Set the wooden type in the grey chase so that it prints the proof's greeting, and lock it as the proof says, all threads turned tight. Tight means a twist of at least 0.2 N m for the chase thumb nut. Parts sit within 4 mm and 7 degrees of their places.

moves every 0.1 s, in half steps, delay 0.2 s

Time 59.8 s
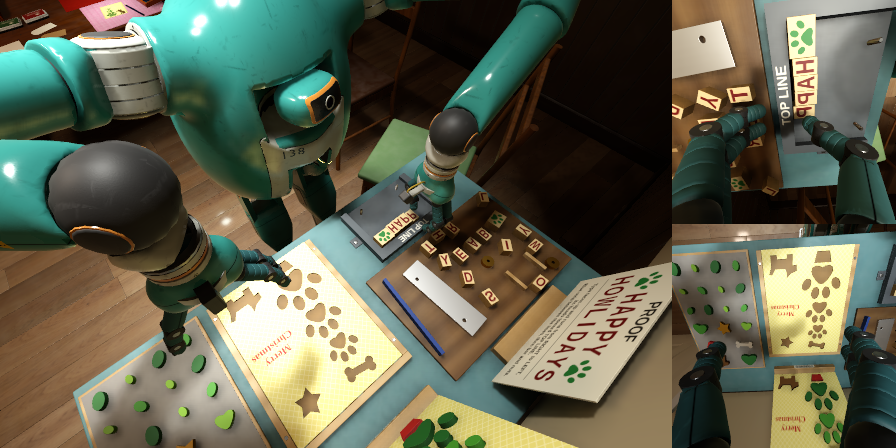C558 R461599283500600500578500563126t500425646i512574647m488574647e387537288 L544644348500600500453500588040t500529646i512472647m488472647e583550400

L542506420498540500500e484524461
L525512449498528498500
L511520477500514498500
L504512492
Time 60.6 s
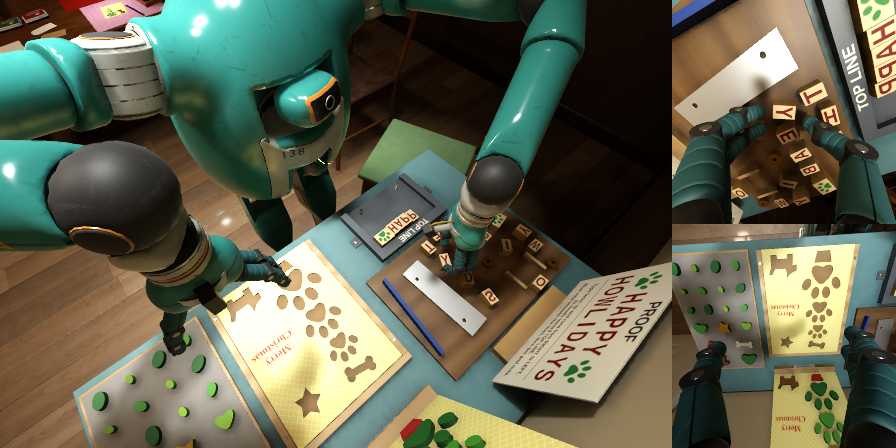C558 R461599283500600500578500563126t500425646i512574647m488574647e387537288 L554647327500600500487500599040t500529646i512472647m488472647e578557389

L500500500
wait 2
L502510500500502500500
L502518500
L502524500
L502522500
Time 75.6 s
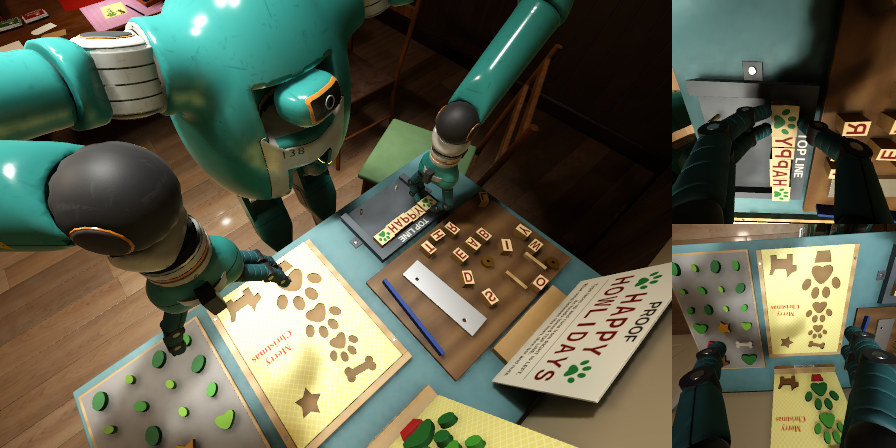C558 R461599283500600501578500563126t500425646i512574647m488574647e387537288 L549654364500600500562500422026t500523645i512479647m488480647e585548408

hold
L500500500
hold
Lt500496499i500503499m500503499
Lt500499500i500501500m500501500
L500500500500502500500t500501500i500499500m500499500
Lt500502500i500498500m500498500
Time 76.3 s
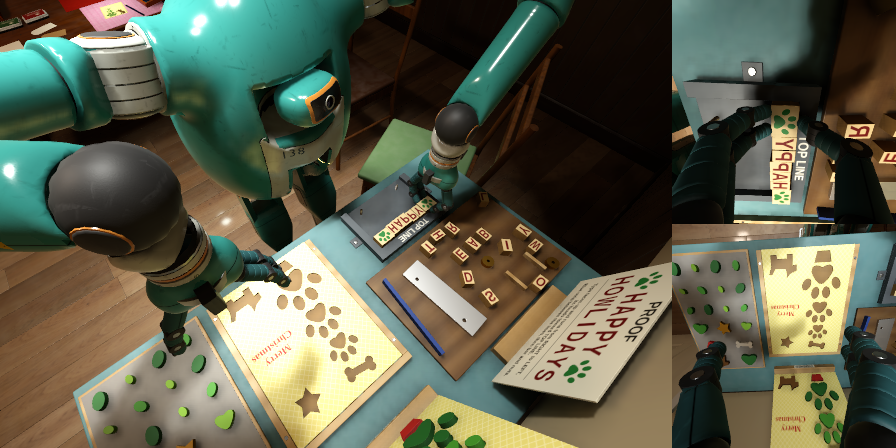C558 R461599283500600501578500563126t500425646i512574647m488574647e387537288 L549654365500600500562500422027t500523645i512479647m488479647e586548408

Lt500503500i500496500m500496500
L500498500t500504500i500495500m500495500
L500494500t500504500i500495500m500494500
L500480500m500496500
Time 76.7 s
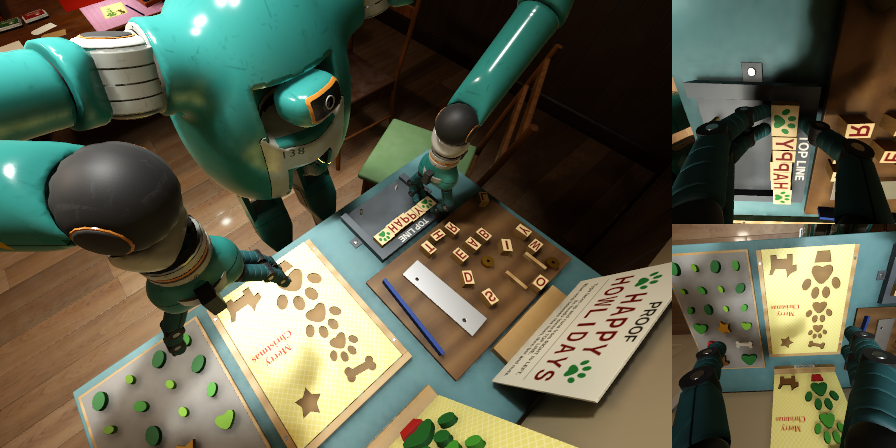C558 R461599283500600501578500563126t500425646i512574647m488574647e387537288 L549654365500600500561500421032t500526646i512476647m488477647e585548408

L500466498t500495500i500506500m500506500
L497466486500508500500i500506500m500506500
L494474470500518500500t500494500i500506500m500506500
L491482440500536500500t500494500i500506500m500506500
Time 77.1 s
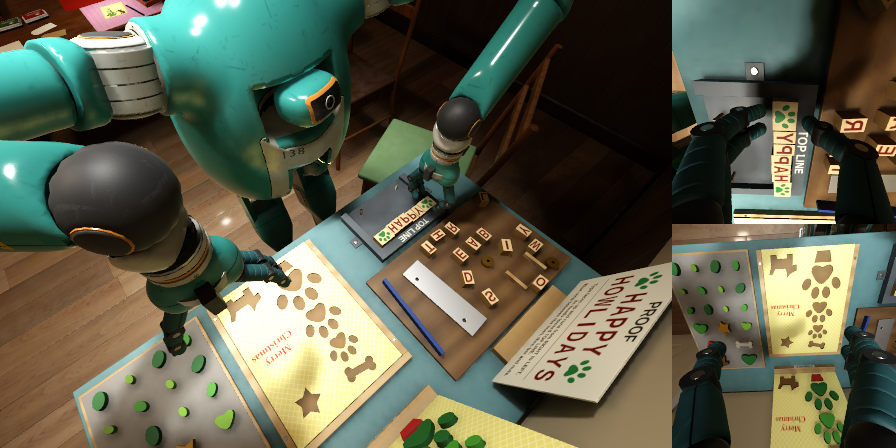C558 R461599283500600500578500563126t500425646i512574647m488574647e387537288 L549649364500600500561500421034t500526646i512476647m488475647e585545410

L487484411500556500500t500498499i500503499m500502499e474496433
L482488391500570500500t500494498i500505498m500505498e468506418
L480490377500578500500t500498499i500502499m500502499e463518414
L479496373500582500500t500496499i500503499m500504499e457532414
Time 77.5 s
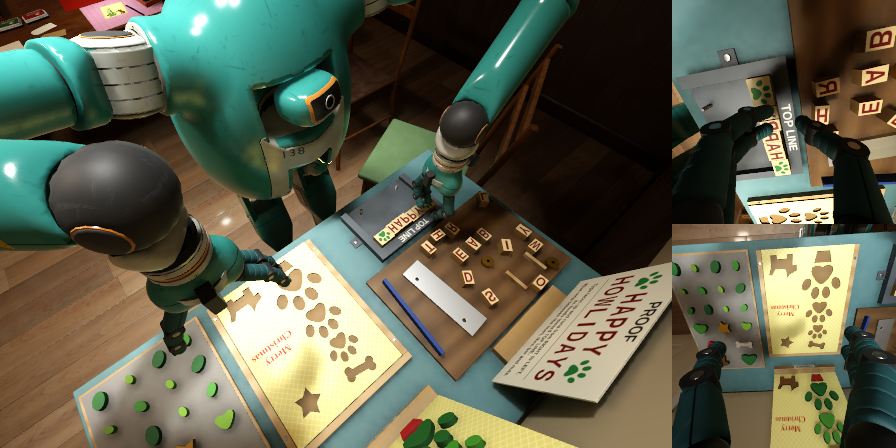C558 R461599283500600500578500563126t500425646i512574647m488574647e387537288 L547645352500600500538501408022t500520646i512481647m488481647e582544401

L479496373498582500500t500496500i500503500e452536418
L479500371498584500500
L479506373498582500500t500503501i500498501m500497501
L481504375498580500500t500504501m500498501
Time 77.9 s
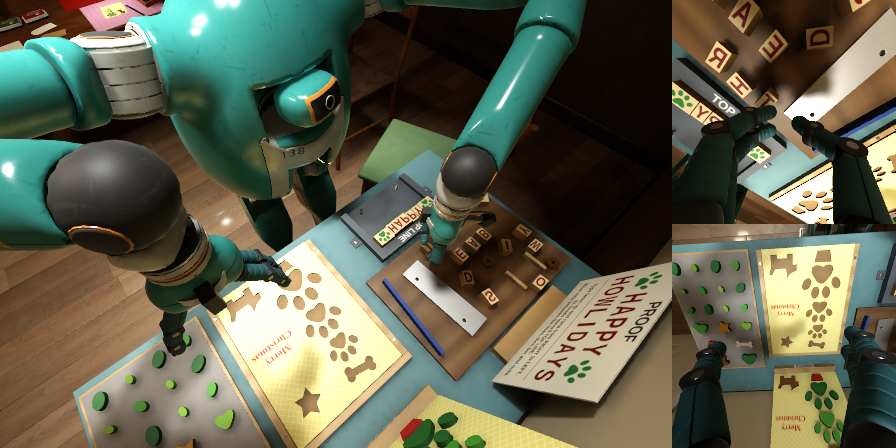C558 R461599283500600500578500563126t500425646i512574647m488574647e387536289 L543643325500600501479501402015t500516644i512485645m488484645e572550382

L484506385498574500500m500498501
L489508410498558498500
L493510442498538498500
L498512470496520498500
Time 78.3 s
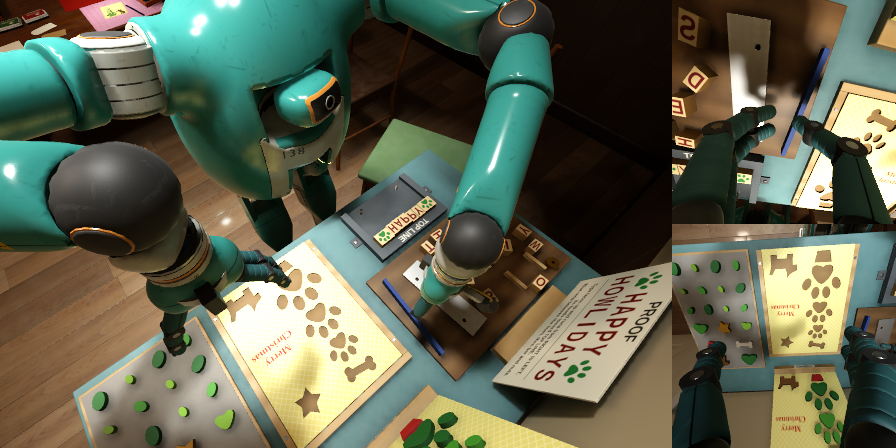C558 R461599283500600500578500563126t500425646i512574647m488574647e387537288 L538645296499600502425500434018t500518645i512483646m488483646e553565363

L501514490
L504510498
L502504500500500500500
L500502500
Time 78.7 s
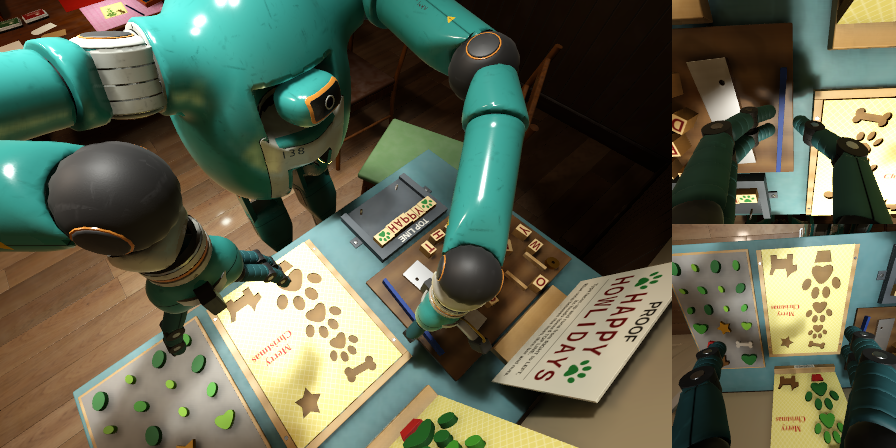C558 R461599283500600500578500563126t500425646i512574647m488574647e387537288 L537647290500600500417500445019t500519645i512483646m488483646e549568360

hold
hold
hold
L500512504
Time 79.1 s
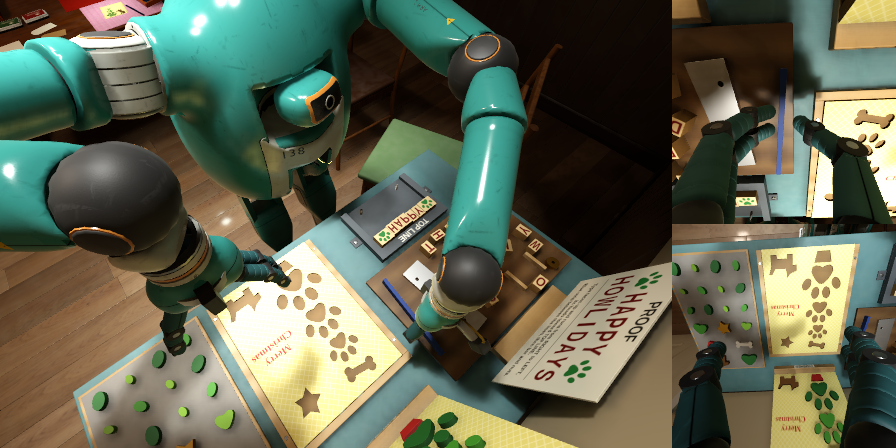C558 R461599283500600501578500563126t500425646i512574647m488574647e387537288 L537647290500600500417500445019t500519645i512483646m488483646e549568360

L500526508
L500532506
L500528502
L500522500
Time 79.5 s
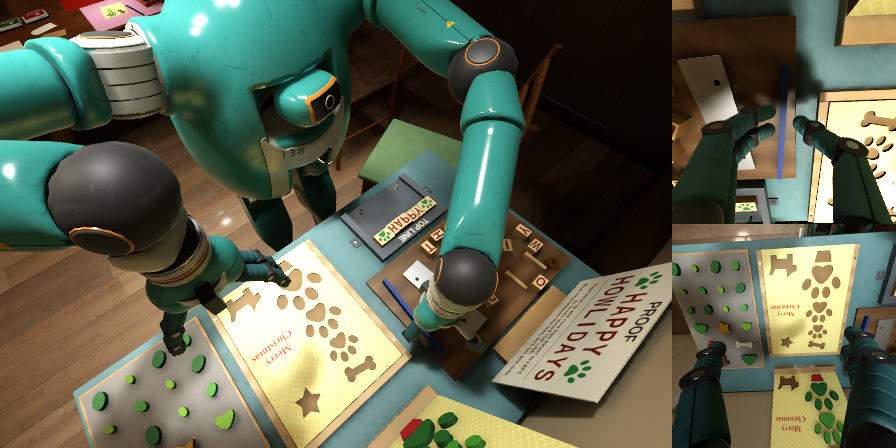C558 R461599283500600501578500563126t500425646i512574647m488574647e387537288 L537652291500600500417500445019t500519645i512483646m488483646e549571361

L500514500t500497500i500504500m500503500
Lt500496500m500504500
Lt500496500i500505500m500504500
Lt500496500i500505500m500504500
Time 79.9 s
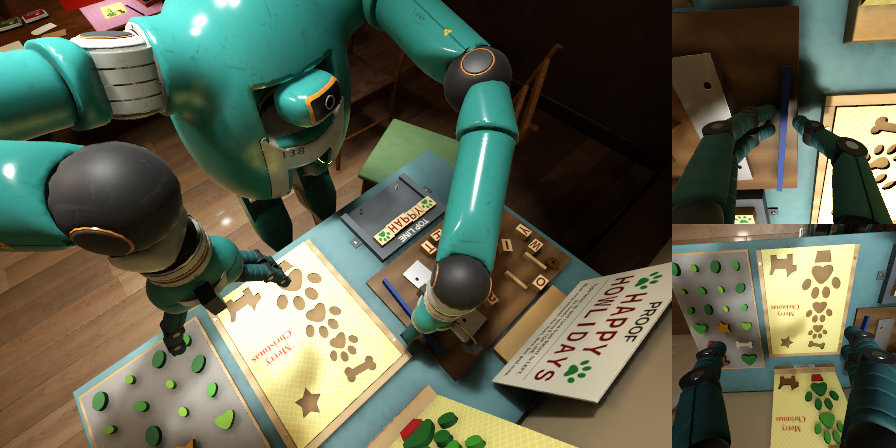C558 R461599283500600501578500563126t500425646i512574647m488574647e387537288 L537655291500600500417500445014t500516645i512485646m488485646e548573361

Lt500496500i500505500m500504500
Lt500496500i500505500m500504500
Lt500496500i500505500m500504500
Lt500501500i500500499m500502500
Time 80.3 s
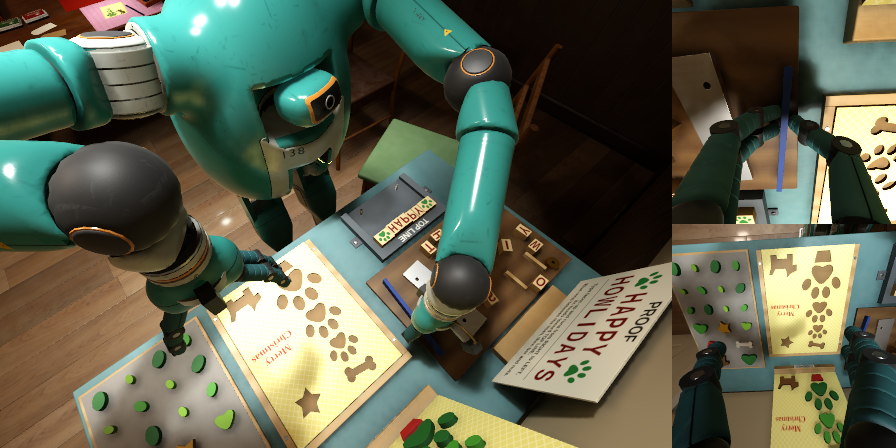C558 R461599283500600500578500563126t500425646i512574647m488574647e387537288 L537655291500600500417500445007t500513645i512489647m488489646e548573361

Lt500497498i500503498m500502499
L500498500t500493497i500505498m500504498
L500482500t500490496i500507497m500505497
L502464498
L502452500t500492497m500506498
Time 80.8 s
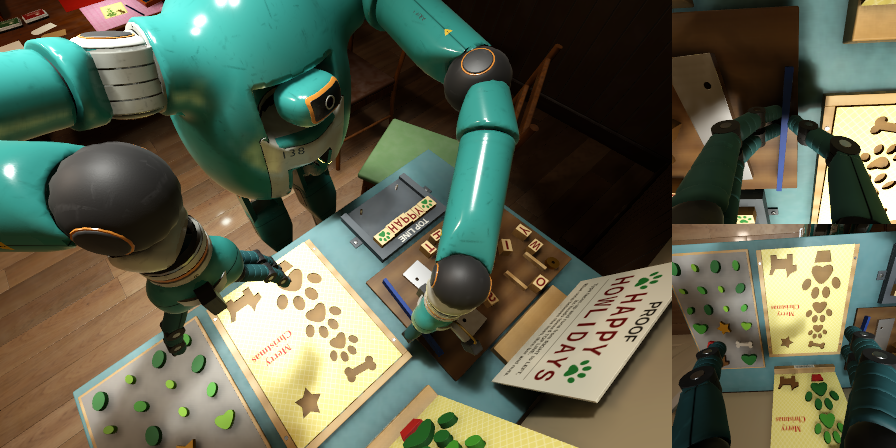C558 R461599283500600501578500563126t500425646i512574647m488574647e387537288 L537655291500600500417500445004t500512645i512491646m488490646e549573361

L500452500
L500468500
hold
hold
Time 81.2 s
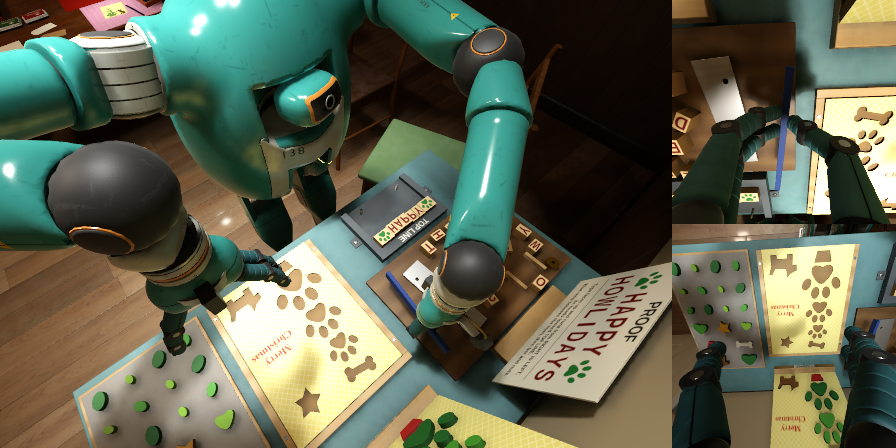C558 R461599283500600500578500563126t500425646i512574647m488574647e387536288 L537645291500600500417500444004t500511645i512491646m488490646e550567361

hold
B499500500
B491501500
B477501501
B468502501
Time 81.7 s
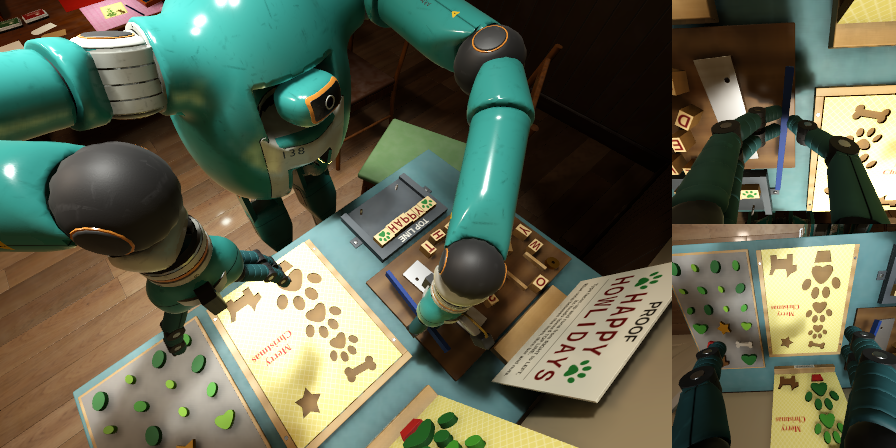C558 R461599283500600501578500563126t500425646i512574647m488574647e387537290 L537645292500600500417500445004t500511645i512491646m488490646e550566363

B470502501
B483501500
hold
hold
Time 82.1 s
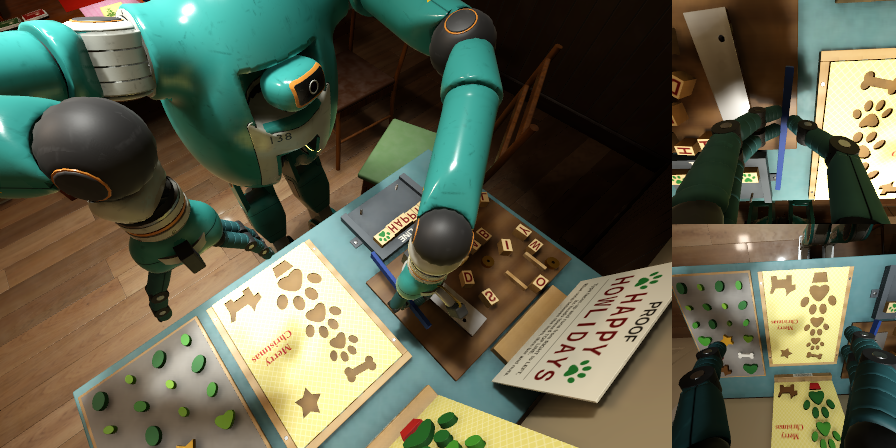C558 R453598294500600500578500563126t500425646i512574647m488574647e381536298 L529643303501600500417500444004t500511645i512491646m488490646e544566371

hold
hold
hold
hold
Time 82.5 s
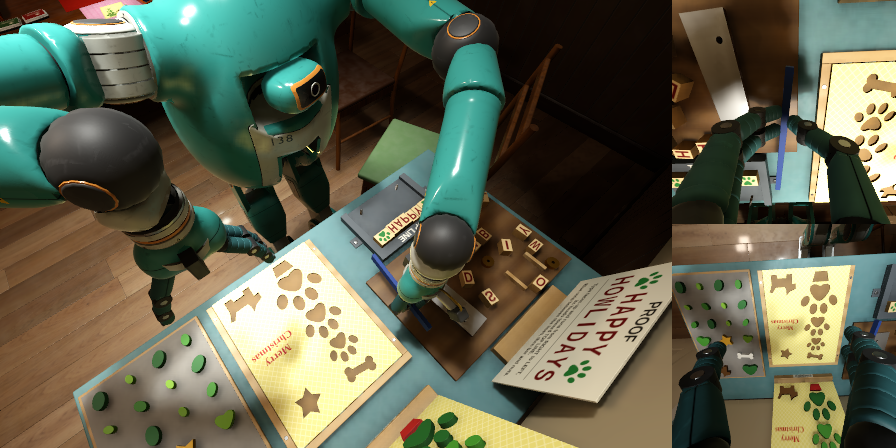C558 R455599292500600501578500563126t500425646i512574647m488574647e380537298 L531645301500600500417500444004t500511645i512491646m488490646e543566371

hold
hold
hold
L497490514500510500500
